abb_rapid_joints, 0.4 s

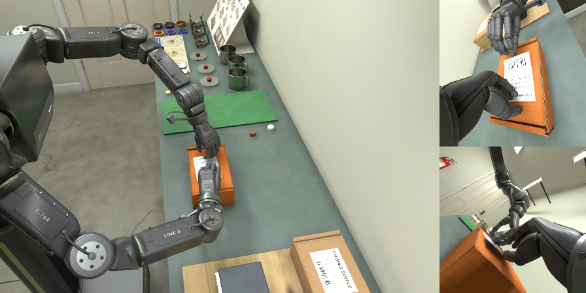R joints 37 30 -49 64 -35 60 65, 540 -61 105, 22 78 -59, -5 61 79, 13, tips 13 26 104, 18 51 105, 3 51 105, -10 51 102, -23 53 92. L joints 77 30 -98 87 75 -49 6, 536 55 89, -9 16 -98, -56 81 19, 19, tips 13 -23 105, 18 -54 105, 3 -56 105, -10 -56 102, -23 -58 92. Torso joints 831. Base. Camera 488 -756 889, 9 72 -69, 99 -14 -2
T_ROB_R: MoveAbsJ [36.5,30.1,-49.0,64.3,-35.0,60.1,64.7], vmax, fine, tool0;
T_ROB_R: g_MoveTo 12.6;
T_ROB_R: Set_thumb [12.9,25.8,104.1];
T_ROB_R: Set_index [17.7,50.8,105.2];
T_ROB_R: Set_middle [3.1,51.2,104.9];
T_ROB_R: Set_ring [-10.0,51.4,102.3];
T_ROB_R: Set_little [-22.8,53.1,91.7];
T_ROB_L: MoveAbsJ [76.9,30.0,-98.5,87.4,75.3,-48.5,5.8], vmax, fine, tool0;
T_ROB_L: g_MoveTo 19.2;
T_ROB_L: Set_thumb [12.9,-23.4,104.6];
T_ROB_L: Set_index [17.6,-54.3,105.1];
T_ROB_L: Set_middle [3.1,-56.1,105.1];
T_ROB_L: Set_ring [-10.3,-56.2,101.9];
T_ROB_L: Set_little [-23.2,-58.1,91.7];
Set_torso [831.0];
Set_base [0.0,0.0,0.0];

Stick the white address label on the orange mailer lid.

T_ROB_R: MoveAbsJ [38.0,34.0,-50.0,65.3,-36.8,60.7,66.3], vmax, fine, tool0;
T_ROB_R: g_MoveTo 3.5;
T_ROB_R: Set_thumb [12.9,29.8,104.1];
T_ROB_R: Set_index [17.7,45.4,105.2];
T_ROB_R: Set_middle [3.0,46.7,104.7];
T_ROB_R: Set_ring [-10.0,44.7,102.3];
T_ROB_R: Set_little [-22.8,46.3,91.7];
T_ROB_L: MoveAbsJ [76.5,29.6,-98.7,86.7,75.4,-48.5,5.4], vmax, fine, tool0;
T_ROB_L: g_MoveTo 27.0;
T_ROB_L: Set_thumb [12.9,-22.7,104.6];
T_ROB_L: Set_index [18.6,-68.3,107.1];
T_ROB_L: Set_middle [2.6,-59.4,106.3];
T_ROB_L: Set_ring [-10.3,-56.4,101.9];
Set_base [-0.1,0.0,0.0];
